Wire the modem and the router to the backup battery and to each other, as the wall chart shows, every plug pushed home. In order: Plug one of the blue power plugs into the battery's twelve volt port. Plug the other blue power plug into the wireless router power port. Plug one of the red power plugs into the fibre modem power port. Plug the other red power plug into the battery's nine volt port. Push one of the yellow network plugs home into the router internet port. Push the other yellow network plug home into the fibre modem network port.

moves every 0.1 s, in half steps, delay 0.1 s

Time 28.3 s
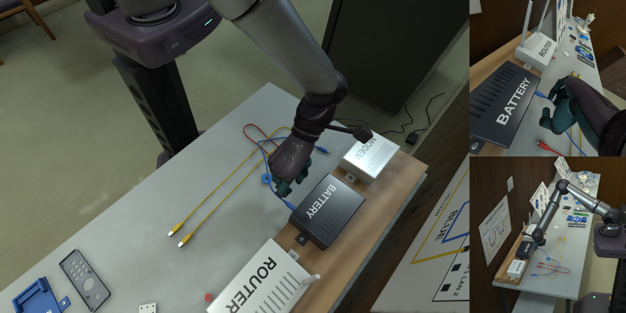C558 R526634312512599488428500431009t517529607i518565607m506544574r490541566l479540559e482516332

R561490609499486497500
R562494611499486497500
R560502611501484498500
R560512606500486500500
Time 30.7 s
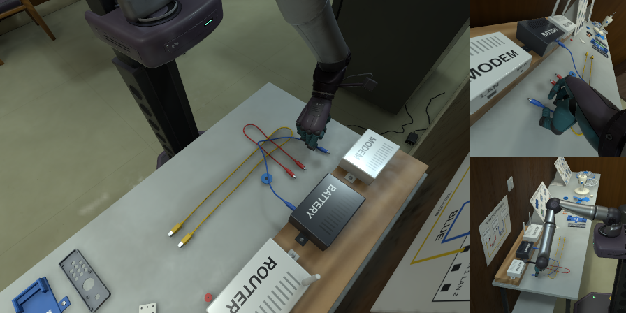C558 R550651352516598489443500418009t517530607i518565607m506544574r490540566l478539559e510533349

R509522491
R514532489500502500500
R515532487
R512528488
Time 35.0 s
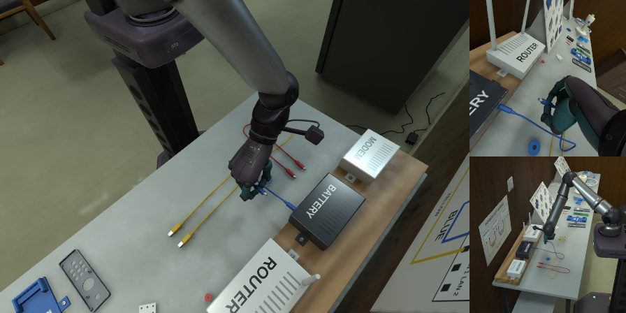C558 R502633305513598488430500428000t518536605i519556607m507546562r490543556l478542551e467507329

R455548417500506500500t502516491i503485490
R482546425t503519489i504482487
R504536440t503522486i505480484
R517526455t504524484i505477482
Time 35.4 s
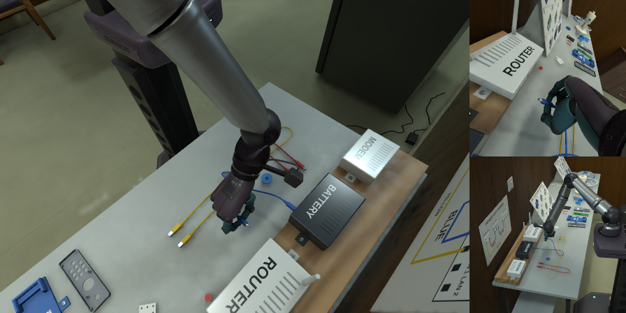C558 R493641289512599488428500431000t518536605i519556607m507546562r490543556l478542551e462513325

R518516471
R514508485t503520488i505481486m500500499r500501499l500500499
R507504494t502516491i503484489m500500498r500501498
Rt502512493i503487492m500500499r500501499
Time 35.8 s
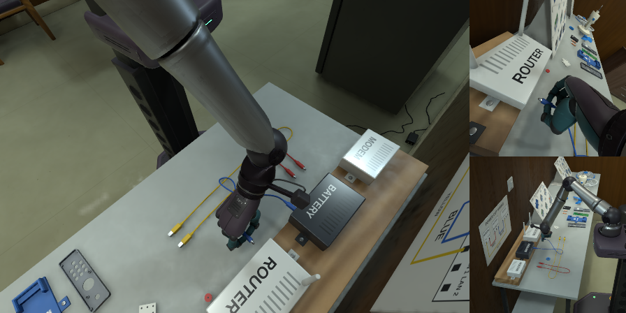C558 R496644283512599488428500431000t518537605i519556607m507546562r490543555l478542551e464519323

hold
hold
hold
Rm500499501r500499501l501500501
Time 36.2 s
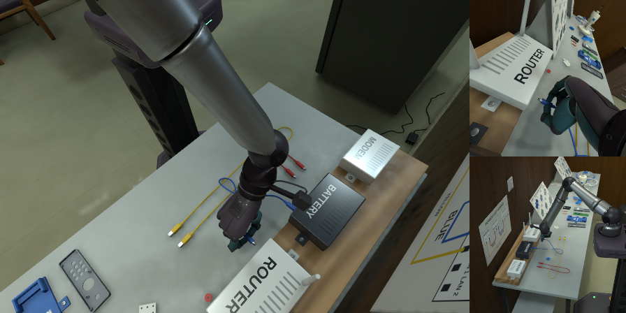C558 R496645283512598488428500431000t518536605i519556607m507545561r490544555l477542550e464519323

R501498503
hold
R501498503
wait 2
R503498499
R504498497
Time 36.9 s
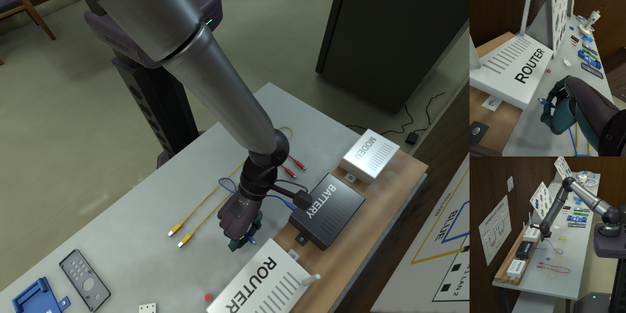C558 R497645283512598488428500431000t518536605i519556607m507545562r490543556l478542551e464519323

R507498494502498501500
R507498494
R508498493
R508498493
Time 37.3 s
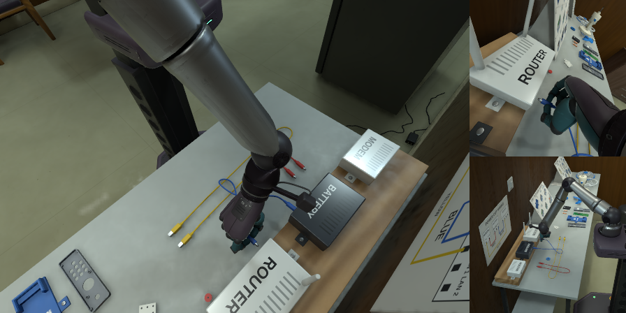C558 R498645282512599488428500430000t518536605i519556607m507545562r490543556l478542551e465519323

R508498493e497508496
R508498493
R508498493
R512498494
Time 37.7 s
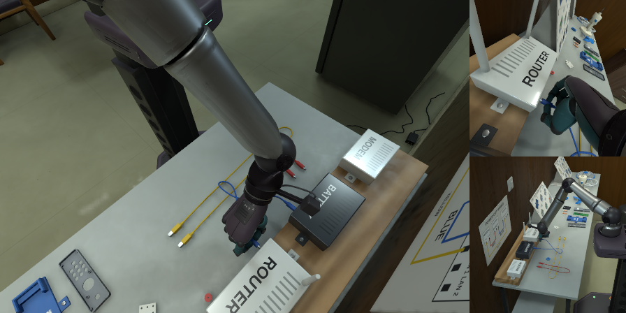C558 R499644280512599489428500430000t518536605i519556607m507545562r490543556l478542551e465520323

Rt502514492i503486490
Rt502517491i504483488
R507498499t503520488i505481485
Rt504523486i505478483
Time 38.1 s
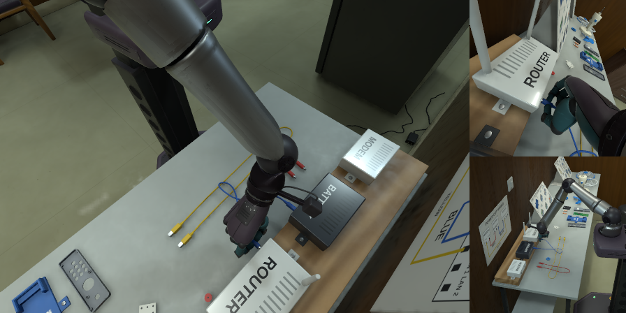C558 R500644280512599488428500431000t517536605i519556607m507545562r490543556l478542551e465521323

Rt504525483i506476480
Rt505527480i507474477
hold
R508496497t505526481
R511496496
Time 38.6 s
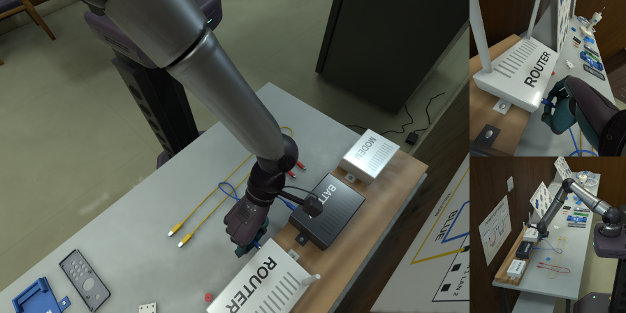C558 R500645280512599488428500431000t517537605i519556607m507545562r490543556l478542551e465521323

R514496493
R516496494
R519494493
R521494492
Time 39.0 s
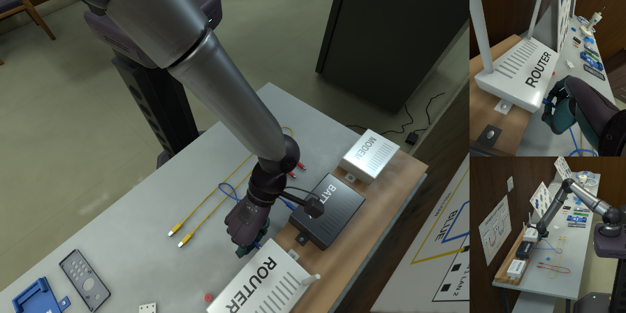C558 R501644279511599489428500431000t517538605i519557607m507545562r490543556l478542551e465522323

R523494493
R524496491t506525480i507473477
hold
hold
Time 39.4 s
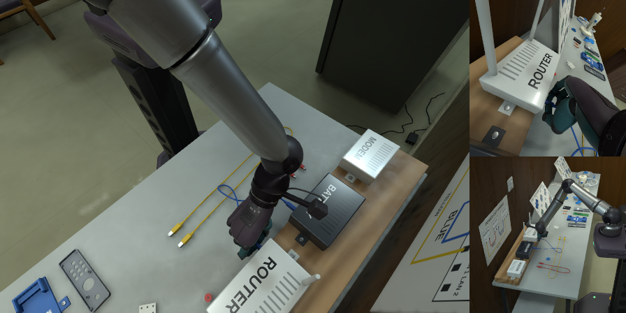C558 R502644279511599488428500431000t516539604i518557607m507545562r490543556l478542551e466522323

R507498499
R497498501
R493500501
R491500500
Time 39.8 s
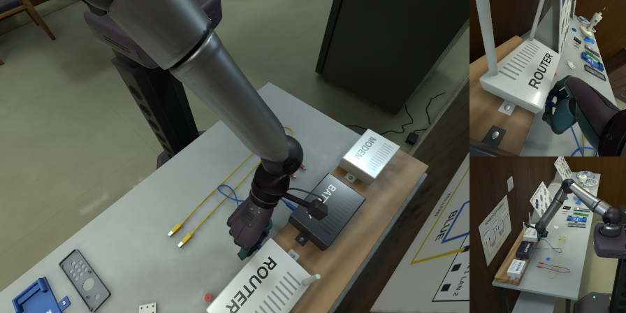C558 R502644279512599488428501431000t516539604i518558607m507545562r490543556l478542551e466522323

hold
hold
Rt504523484i506476482
Rt501510494i502488494
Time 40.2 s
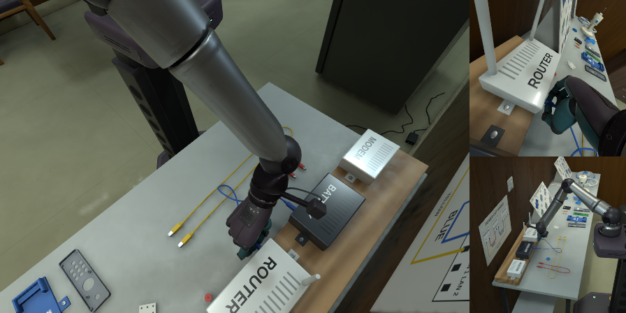C558 R501644279512599489428501430000t517539604i519557607m507545562r490543556l478542551e466521323

Rt500499500i500500501
Rt500498500i500503500
Rt500496500i499505500
Rt500493502i499507499m500499504r500498504l500498503
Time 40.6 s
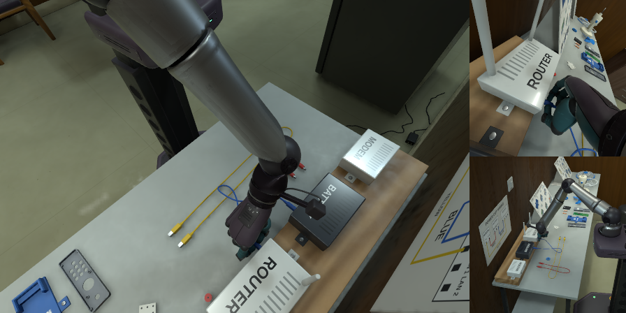C558 R501644279512599489428500430001t517536605i518559608m507545562r490543556l478542551e465521323

Rt500492503i499505500m500499506r500499504l500499503
R499498502t501496501i500502500m500501507r500498507l500499503
Rm500500506l501498504
R497486505t500501499m500500506r500500503
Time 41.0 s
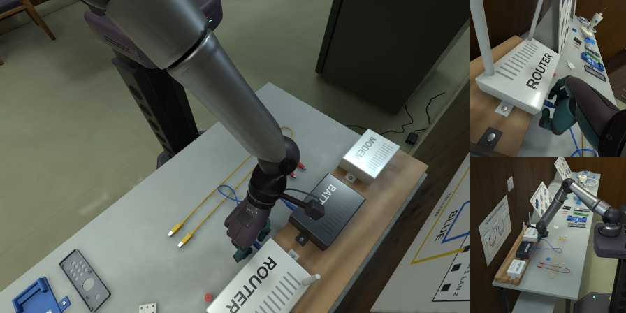C558 R501644278512599489428500430011t517528607i518565607m507544569r490541562l478541554e465521323

R494470508r500500502l501499503
R495456520t500501500r500500502
R500450533l500500502
R515454556500502500500r500500501
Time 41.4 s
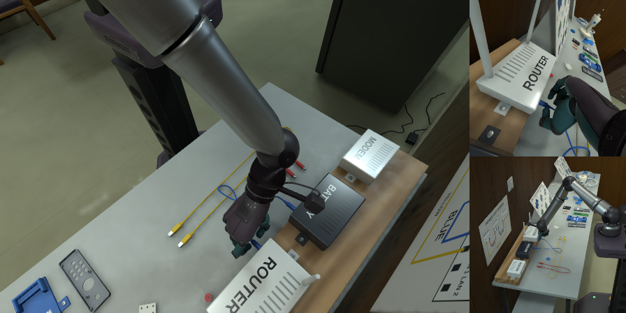C558 R500639280512599488428500430010t517529606i518564607m507544574r490541565l479539558e464518324

R530466576
R546478595498504499500
R552486605
R558492612498504499500e552500520
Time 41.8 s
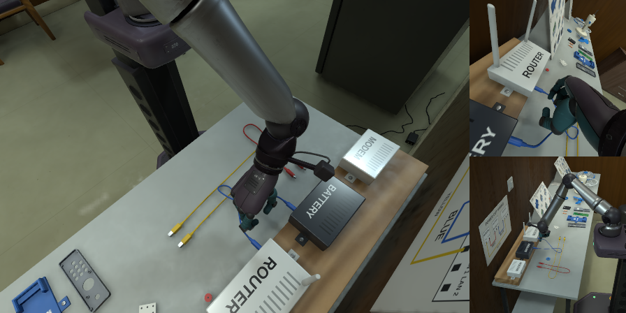C558 R506634293512598488427500431009t517529606i518564607m507544574r490541566l478539559e467511327

R559494612500504500500
R559494612500504500500
R559494612500504500500
R559502614500504500500
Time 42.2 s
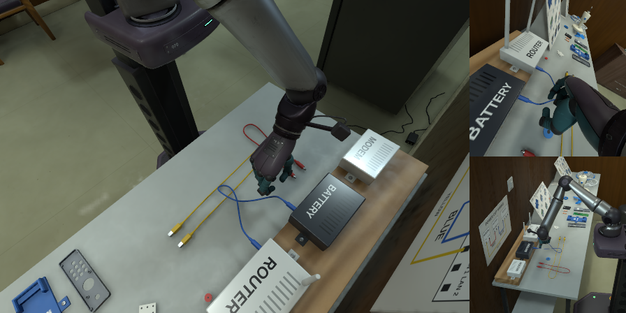C558 R516633313512598487426500433009t517529606i518564607m507544574r490541566l478539559e477511331

R558512612498504499500
R554530601499504497500
R546548589501504498500
R534564569500504500500
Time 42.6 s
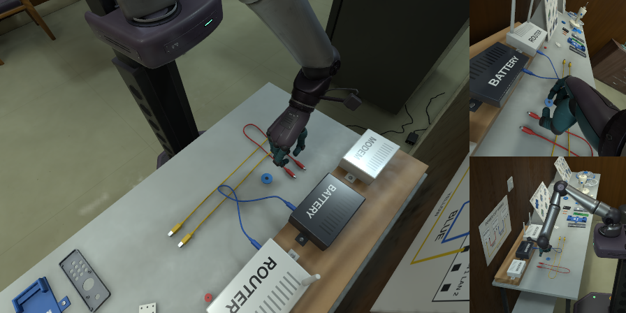C558 R526636331512598486424500435009t517529606i518564607m507544574r490541566l478539559e489515337

R524568551
R516564536e540564510
R512554526
R507536517501500498500
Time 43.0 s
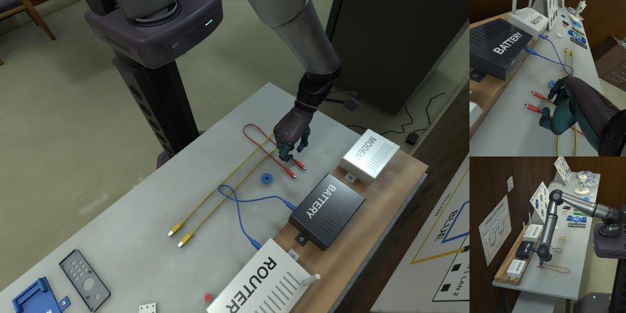C558 R531647340511598485423499436009t517529606i518564607m507544574r490541566l478539559e499526340

hold
hold
hold
hold
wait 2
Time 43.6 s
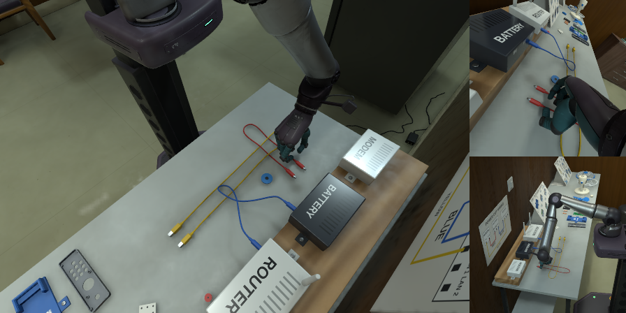C558 R532651342512598486423500436009t517529606i518564607m507544574r490541566l478539559e501530340

R496498498
hold
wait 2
R504510495
R510522489
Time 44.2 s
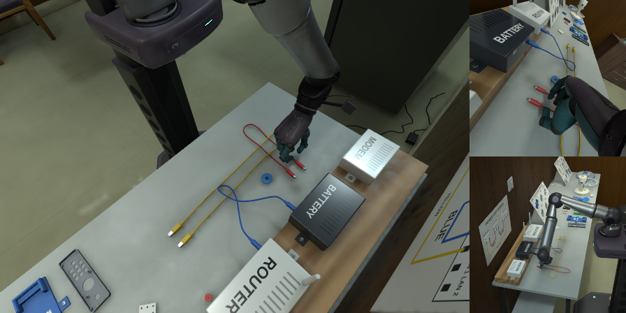C558 R532651341512598486423500436009t517529606i518564607m507544574r490541566l478539559e501530340

R514532485
R515532483
R513528486
R510522489
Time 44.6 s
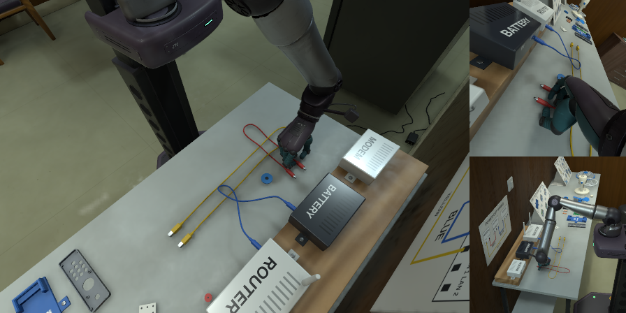C558 R534656339512598486423500436009t517529606i518564607m507544574r490541566l478539559e502535340

R505514494
hold
hold
hold
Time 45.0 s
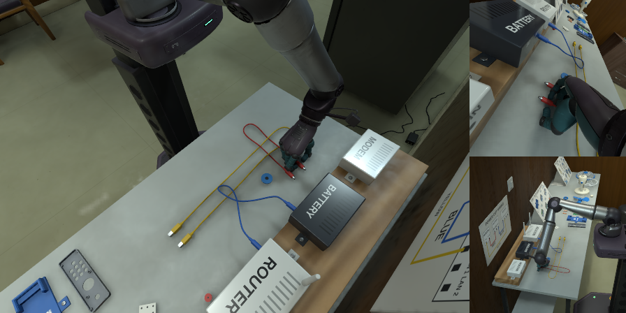C558 R535658338512598486423500436009t517530606i518564607m507544574r490541566l478539559e503537341

R499502497500502500500t500504501i500496501
hold
Rt501504501i501496501
Ri501495500
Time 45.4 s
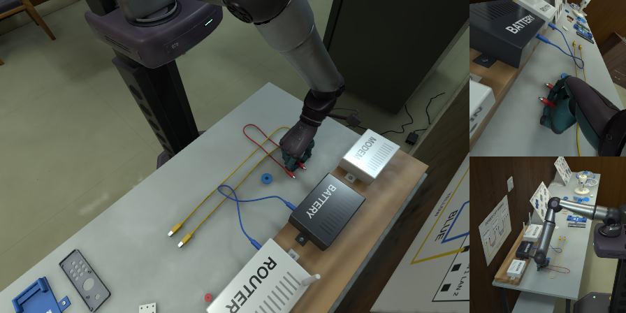C558 R536658338512598486423500437005t517533606i518561608m507544574r490541566l478539559e503537341

Ri500495500
Rt500498500i500495500
Rt501504498i501495498
Rt502516491i503486490m500500498r500500498l501501498
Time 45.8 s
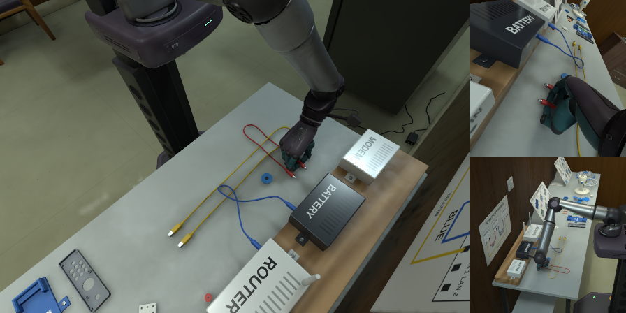C558 R536658337512598486422500437002t517533606i519557608m507544574r490541566l478539559e503537341

Rt504527482i505478481m500500497r500500497
Rt504528480i505476480m500500497l501501497
R496494503t505528480i506475480m500500497r500500497
R493482506m500500497r500500497l500500498
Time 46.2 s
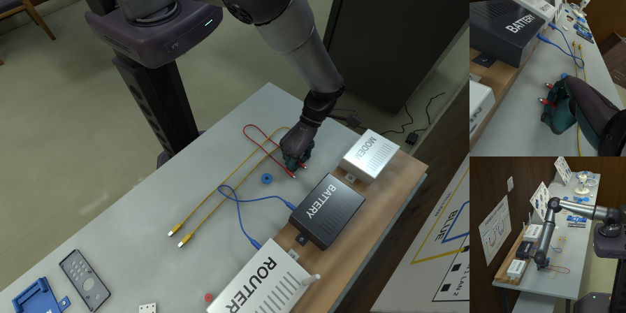C558 R536658337512598486422500437000t518537604i519556606m507544571r490541563l479540556e503537341

R489466508t504525482i506475481m500500497l500500498
R486450511t503522486i505477484m500500497r500500497l500500498
R484438515500498500500t503518489i505480487m500500497l500501498
R484424519500496500500t502514492i503484490m500500497r500501497l500501498
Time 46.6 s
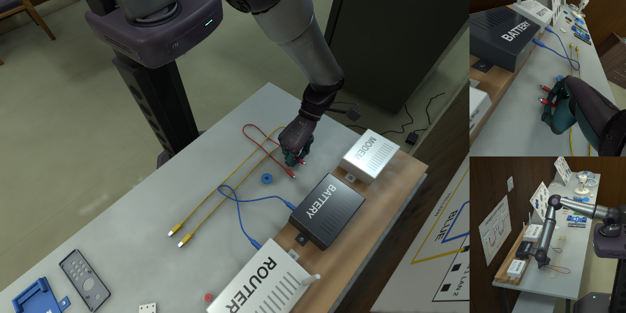C558 R534652339512598485423500437000t517537605i519556607m507544567r490541559l479540554e502533340

R503422526500494500500t502512493i503486491m500500497r500501497l500501498
R536434532502494501500m500500497l500501498
R568460534501494503500t503514491i503485490m500501498r499501498
R588490529502494501500t502513493i502486492
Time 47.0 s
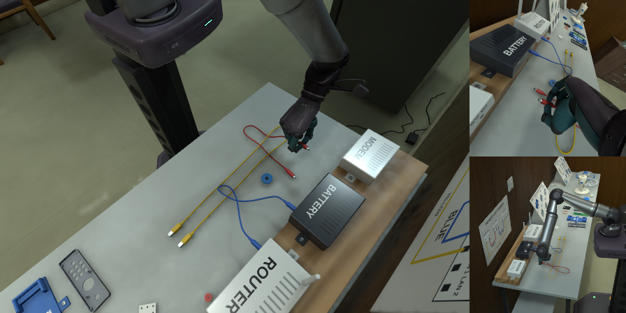C558 R537640344512598486425500434000t517536605i519556608m507544563r490541556l478542551e500523342

R588512515502494501500r499502499
R579522498502494501500
R561522484t503515491i502485490r500501500
R542518476t504518489i502483488
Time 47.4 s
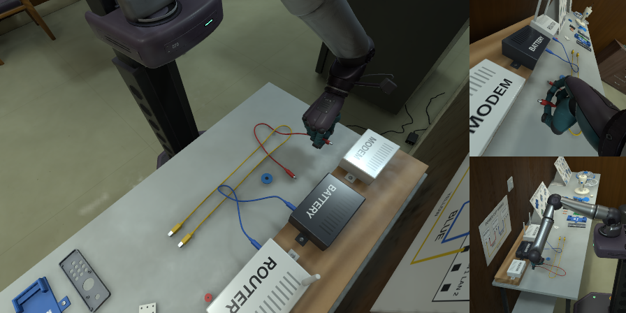C558 R552642346511599488427500432000t517536606i521555608m507545562r489543555l478542551e507528347

R528512478t504521486i503480485
R514508485t503517490i503484489
R506504492t503513493i503487492
hold
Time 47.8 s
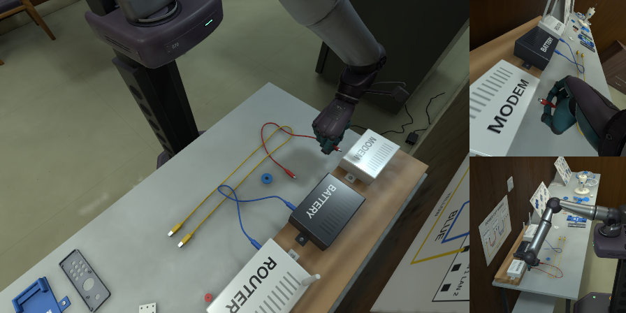C558 R557644342511599488427500431000t517536606i519555608m507545562r490543556l478542551e509533348

hold
hold
R503498495498504499500
R507496490498508499500
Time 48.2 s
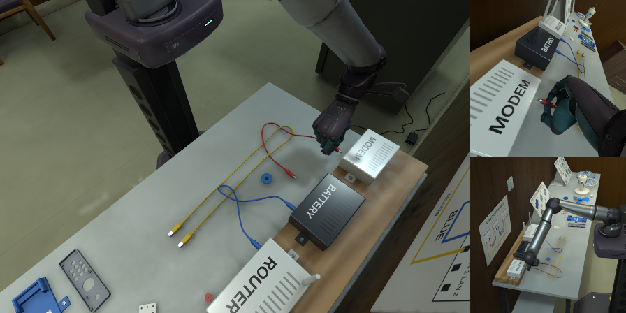C558 R557645342512599488427500431000t518536606i519555608m507545562r490543556l478542551e509533348

R510496487
R510496489
R507498490
R507498490
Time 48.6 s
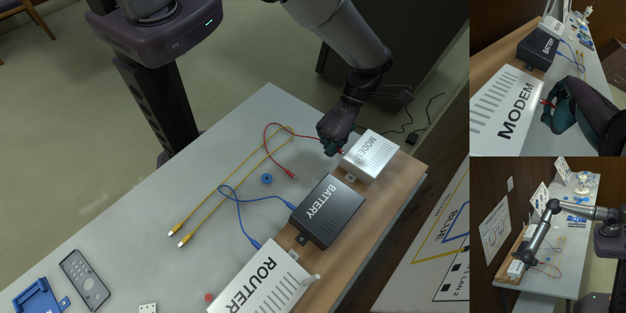C558 R559644340511598487425500434000t518536606i519555608m507545562r490543556l478542551e510534349

R509498491t502515492i503485490
R511498492t502518489i504483487
R509498491t504521487i505480485
R508496493t504523484i505478482
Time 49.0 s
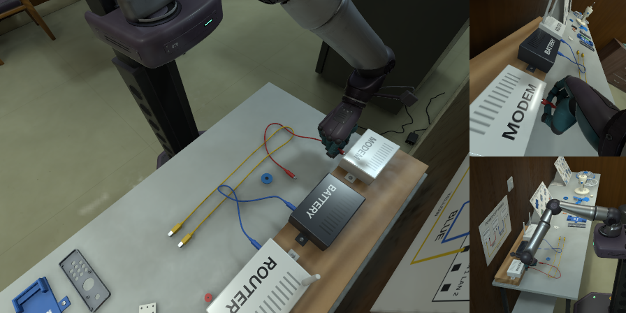C558 R560644339511598487425500434000t516536605i519556608m507545562r490543556l478542551e510535349

Rt505525482i506476479
Rt506527480i507474477
hold
hold
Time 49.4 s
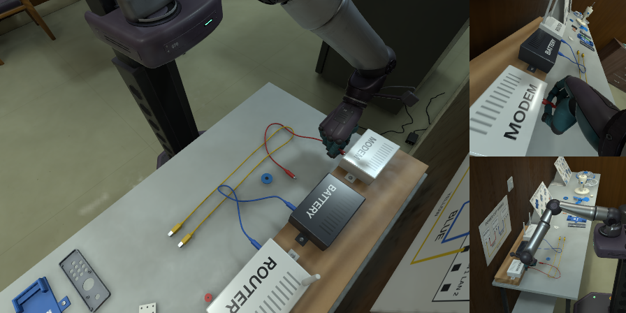C558 R560644339511598487425500434000t516537605i519556607m507545562r490543556l478542551e510535349

R506496492
R509496491
R511496490
R514496489
R517494488
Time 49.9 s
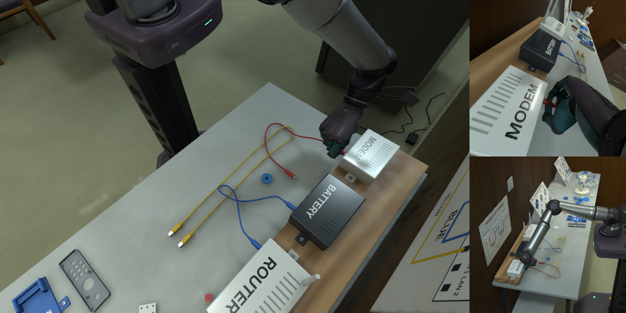C558 R560644339511598487425500434000t516538605i519557608m507545562r490543556l478542551e511536349

R519494487
R520494485
R518496491
R516494490
